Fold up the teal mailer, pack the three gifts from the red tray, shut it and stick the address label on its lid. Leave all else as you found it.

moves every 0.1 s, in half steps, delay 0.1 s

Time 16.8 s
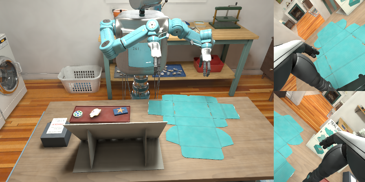C535 R527627490500600500502500400096t515488623i521606624m504606625e461611517 L606650525500600500498500600096t515512623i521394624m504394625e635638605

hold
B499503500
B497511500
B493522501
B490533502
B487543502
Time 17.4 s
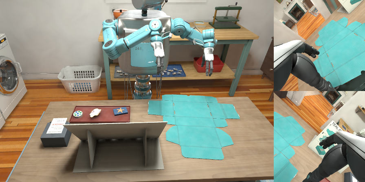C535 R533627492500600500503500400096t515488623i521606624m504606625e465611519 L613650527500600500497500600096t515512623i521394624m504394625e639638606

B485550502
B484556502
B483559503
B482561503
B481560503
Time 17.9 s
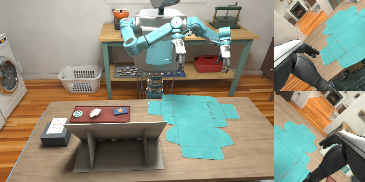C535 R565627502500600500504500400096t515488623i521606624m504606625e495611527 L644650538500600500497500600096t515512623i521394624m504394625e668638617

B482558502
B484553502
B486547502
B489539502
B491530502
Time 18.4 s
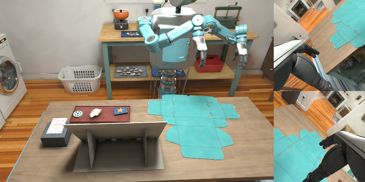C535 R596627513500600500504500400096t515488623i521606624m504606625e526611538 L674650549500600500496500600096t515512623i521394624m504394625e698638629

B494519501
B497508500
hold
hold
hold
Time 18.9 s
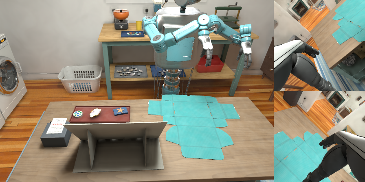C535 R602627515500600500505500400096t515488623i521606624m504606625e536611541 L681650552500600500495500600096t515512623i521394624m504394625e708638632

hold
hold
hold
R461532480503500500500t500504501i500496501m500496500e446498493 L478516460503504500500t500496501i500504501m500504500
R427560461504498501500t500510501i500490501m500490500e396492490 L458530422503508500500t500490501i500510501m500510500
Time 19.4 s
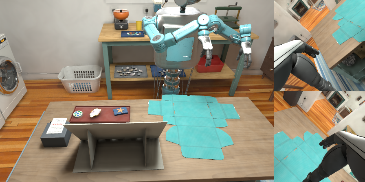C535 R602627515500600500505500400096t515488623i521605624m504606625e536611541 L681650551500600500496500600096t515512623i521394624m504394625e707638632

R421562458t500511501i500488501m500488500e397488496 L458530419503508500500t500489501i500512501m500512500e542408430
R440546470504498498500t500513500i500488500m500488500e422486501 L469524440503506500500t500487500i500512500m500512500e528424441
R454538479t500505500i500497500m500499500e441494504 L480520454500506500500t500496500i500501500m500501500e506478448
R454538476503500500500t500508500i500496500m500497500e449508507 L479518452499504501500i500499500m500501500e483542445
R438550466504500501500t500503500m500497500e442524511 L467526433501506501500t500496500i500504500m500505500e461580425
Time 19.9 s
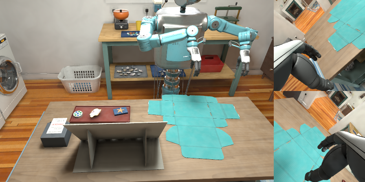C535 R585641506500600503506503400075t515503624i521591626m504594625e513608540 L672657534501600504502496600076t515498624i521408626m504406625e715622616

R418566455506498500500t500503500i500496500m500495500e428534520 L455534413503510500500i500504500m500505500e445584401
R405578452506498500500m500495500e424546527 L447538402504512498500i500504500m500505500
R401580450506498500500t500510500i500495500m500498500 L446538400504512498500t500495500i500503500
R402578449506498500500t499500500i500501500 L449538399503510500500t500485500i500510500m500505500
R404578450506498500500t500499500i500500499m500499500 L449540399503510500500t499500500i500501500m500501500
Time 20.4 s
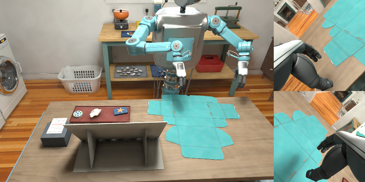C535 R562660494499600508508508401062t515510625i521586626m504588625e496618546 L660666510501600508511492599065t515492624i521413626m504412625e701640591

R404578450504498501500i500501500 L449542399503510500500t500504500
R404580450504498501500 L449542399503510500500
R417588457504500501500 L451542401503510500500
R434600468503500500500 L451542401501510499500
R461576483e500522508 L460556415501508499500
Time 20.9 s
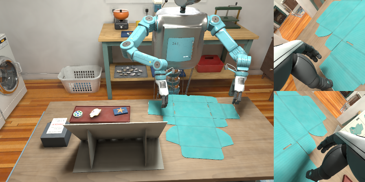C535 R538682482498599514509514401065t515507624i521587626m504587625e486625553 L646677484502599513521487597065t515493625i521413626m504413625e680642568

R487534493 L469576437500506500500
L484562465499504501500
L497530486
hold
hold
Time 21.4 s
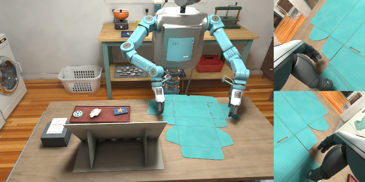C535 R534690480499599514509514401065t515507624i521587626m504587625e486628554 L640689472503599514526486596065t515493625i521413626m504413625e664639558

R500500500
hold
R500506500 L500508500
R500526500 L499526499
R500542497 L499542499
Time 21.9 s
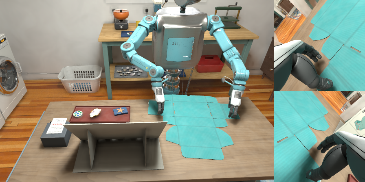C535 R534691480499599513509513401065t515507624i521587626m504587625e486628554 L640691472503599513525487596065t515493625i521413626m504413625e664639558

R500542497 L501542499
R503530503 L499530504
R509516517500498500500 L493514519500498500500
R513506527 L491504536
R509506534501496501500 L494504550501496499500
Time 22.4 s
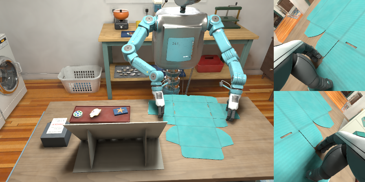C535 R536698482499599513510513401065t515507624i521587626m504587625e488632554 L639698474503599513524487596065t515493625i521413626m504413625e662642559

R502504538503494500500 L499504559501494499500i500501500
R500504541503492500500 L502504565503492500500
R498504540503492500500 L502504565503492500500
R500504538503492500500i501498500 L503504564503492500500i501503500
R500504538503492500500i501497500 L502504565503492500500
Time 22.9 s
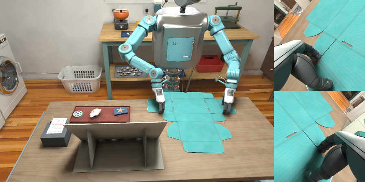C535 R536698491498599513515513402066t515507624i521588625m504587625e482633559 L639698490503599512519487597066t515493625i521412625m504413625e673651571

R501504540501492501500e479494513 L500504564503494500500e534512543
R501504537501492501500 L500504558503494500500i500502500
R501504525i500498500m500499500 L500504541
R500498511 L501498520503498500500
R497482500503498500500 L503480503m500501500
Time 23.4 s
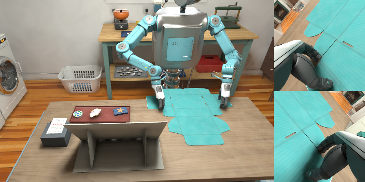C535 R536698499497599512521513403065t515507624i521586625m504587625e477632562 L639698503502599513514487598065t515493625i521414625m504413625e680655582

R511468500 L504452493504498504500
R556478520497498500500i500501500 L505416486506494517500i500499500
R600496543493496499500 L507402481511486532500
R617504554491496497500e552532480 L511426474517478555500
R620504553491496497500i500501500e562532479 L512458467523472572500
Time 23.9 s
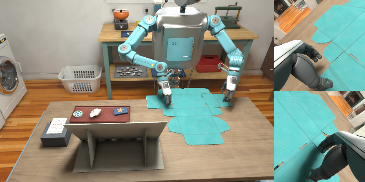C535 R551694505498599510523510403064t515507624i521586625m504587625e481633560 L639681500483597518509483598065t515493625i521414625m504413625e682650578

R620506553491494497500e570534478 L513476463526470580500
R619504552491494497500e579536481 L513482463526468580500
R617504554491496497500e586536485 L510484466525466579500
R603504548491496497500e580530491 L508484466525466579500
R559502528 L505488469525468579500
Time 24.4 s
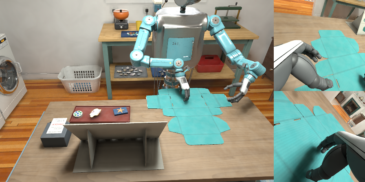C535 R582695519500600502527502404064t515507624i521586625m504587625e501642555 L640673491419554522500462593065t515493625i521414625m504413625e678650575

R517500508 L504490473520472569500
L501494484512484539500
L500498494505494513500
hold
hold
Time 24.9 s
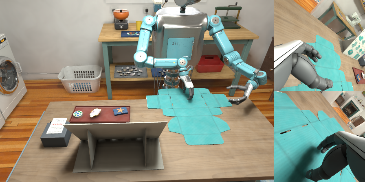C535 R587695521500600500528500404064t515507624i521586625m504587625e507645554 L640669486402514512503452587065t515493625i521414625m504413625e673652573

hold
hold
hold
R499502499
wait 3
Le511494503
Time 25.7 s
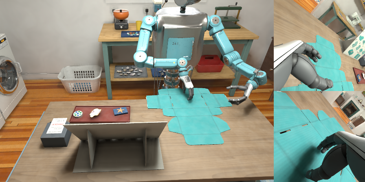C535 R587696520500600500528500404064t515507624i521586625m504587625e506645554 L640669486402515512503452588065t515493625i521414625m504413625e673652573

Le527488506
Le534482508
L500500500e534480505
Le533478503
Le530476503
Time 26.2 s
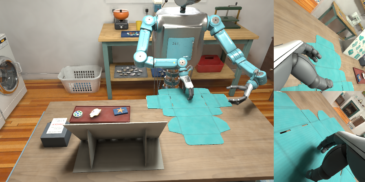C535 R587696520500600500528500404064t515507624i521586625m504587625e506645554 L640669486402515512503452588065t515493625i521414625m504413625e679649574

Le528474502
Le525474499
Le524474498
Le521476498
hold
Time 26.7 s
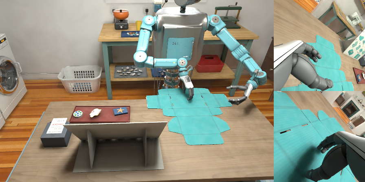C535 R587696520500600500528500404064t515507624i521586625m504587625e506645554 L640669486402515512503452588065t515493625i521414625m504413625e687642574

hold
hold
Re500510508
Re505538530
R501500501e514562549
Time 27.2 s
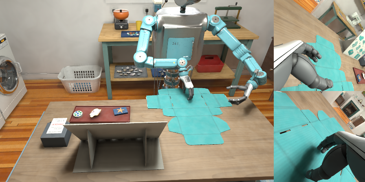C535 R587696520500600500528500404064t515507624i521586625m504587625e507645555 L640669486402515512503452588065t515493625i521414625m504413625e688640574

R500500500e520568560
Re526564563
Re533560564
Re541556567
Re547550570
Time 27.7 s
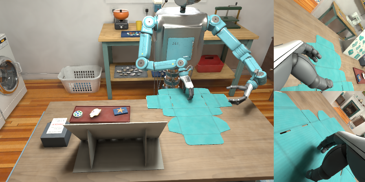C535 R587696520500600501528501404064t515507624i521586625m504587625e512662570 L640669486402515512503452588065t515493625i521414625m504413625e688640574

Re554542571
Re563536571
Re568528570
Re568518565
R500500500e545508543
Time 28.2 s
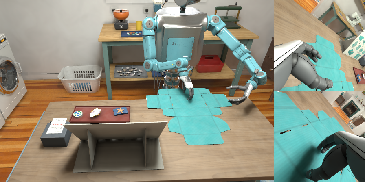C535 R587696520500600501528501404064t515507624i521586625m504587625e528672588 L640669486402515512503452588065t515493625i521414625m504413625e688640574

hold
hold
hold
hold
R500520500e486502498
R500536500497502500500e472502495
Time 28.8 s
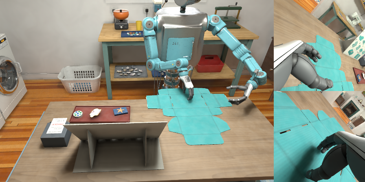C535 R587696520500600500528500404064t515507624i521586625m504587625e534673594 L640669486402515512503452588065t515493625i521414625m504413625e688640574

R500528503490502499500e462504497
R499516507480500501500e453504503
R497518509463500501500m500502501e438508516
R497518511449500498500e439512538
R496520513442500497500t501502500i500502500e452514559
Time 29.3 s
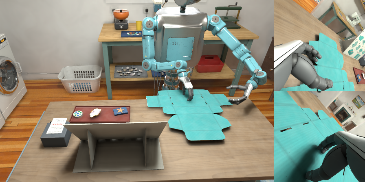C535 R587698521500599484527484405065t514505624i521585625m504585625e523674594 L640669486402515512503452588065t515493625i521414625m504413625e688640574

R497522511442500497500t501503500i499502500m500503501e468510566
R499522507450500500500e480506553 L500498494
R497522503462500500500m500503501 L494496489500502500500
R499520499479498499500t502503501m500503501 L470500488500504506500
R498518493m500503501 L443504490502508513500
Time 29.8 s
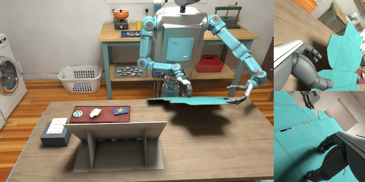C535 R587699523502580441526442423066t514506624i521588625m504586625e516676607 L639668486402515512504452588065t515493625i521414625m504413625e687640573

L428506492502510516500
Ri501499500 L428504489502508516500
L429506491503508514500
R500516489503500500500 L433506492503508514500
R498516487513500501500t503502500m501502501 L459506491510506510500
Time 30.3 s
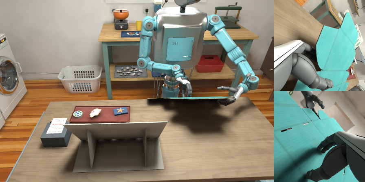C535 R587699523503578438527440425065t514507624i521587625m503587625e515677608 L622668484402502520517452586065t515493625i521414625m504413625e675643567

R497514483526502502500 L486506492513502504500
R498512479540502502500m502502501 L501512493503500500500
R498514479551500502500 L501520499492500500500
R498516479558500503500t504502501m501502502e524490437 L500526503489500500500
R500516483558500503500i499501500m501503502e521482423 L499528507492500500500
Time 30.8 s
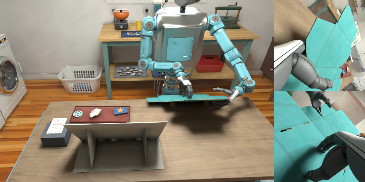C535 R587698522502592460527461412065t514506624i522586625m504586625e518676602 L617671483403497522521451584067t515493625i521410625m504413625e669644563

R500518486552500503500e512478420 L500526511496502499500i500505500
R497518489544492503500t503503500i499502500e495472424 L499518518497502497500i500506500
R488520489530454506500i499502500m501505502e450466431 L498502534486502495500e544522541
R477520486514414505500t501504500e419464443 L498488548474500495500i500506501e561528564
R467518488506396503500t497503500m501507502e412458447 L497484555472498495500e561528569
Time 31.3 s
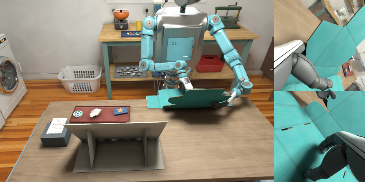C535 R586699519500600497540498408064t520507625i521587625m504584625e517669582 L616676488403501523520457588066t515493625i521412625m504412625e672648568

R464518488504392501500t495502500m501508502e426448444 L497488552477494495500
R464520488500392503500t494501500m500508502e449444443 L496492551482494496500
R464520491489398503500t493500500i501499501e468454456 L494496550482494496500m500502500
R463522495456430508500i501499500 L494504550482494496500
R460524498422464506500t491497499m500501500 L494510552482492496500
